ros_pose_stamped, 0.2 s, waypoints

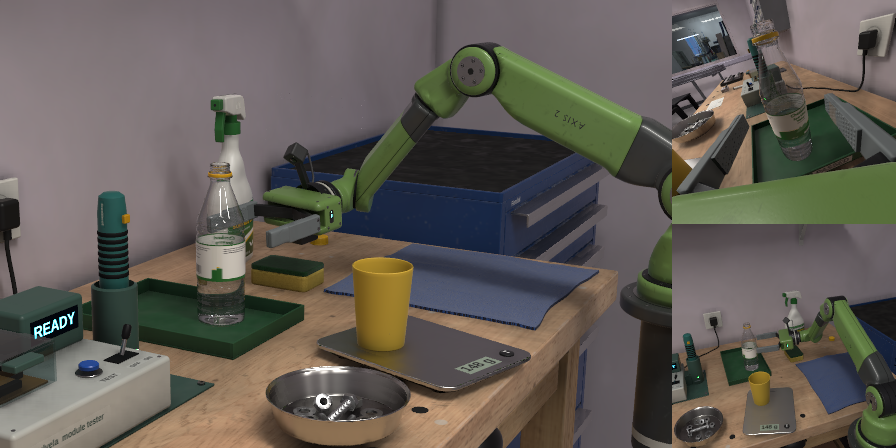R 551 192 1000, 24 97 -9, 97 -24 0, 104. Camera -223 1440 1359, 44 -87 -23, -89 -46 2
pose: {position: {x: 0.5512, y: 0.1916, z: 0.9999}, orientation: {x: -0.581, y: -0.453, z: -0.534, w: 0.415}}
gripper: {position: 0.1039}

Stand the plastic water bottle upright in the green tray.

pose: {position: {x: 0.5446, y: 0.1651, z: 1.0079}, orientation: {x: -0.581, y: -0.454, z: -0.533, w: 0.416}}
